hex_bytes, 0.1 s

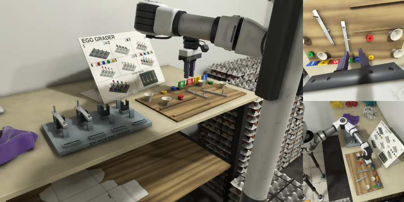R 173 318 1058, 0 100 -1, -69 0 -73, 29. Base. Camera 423, 0 39 92, 100 -1 0

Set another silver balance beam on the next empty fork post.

80379A84C80D7FF85BBC3800800800
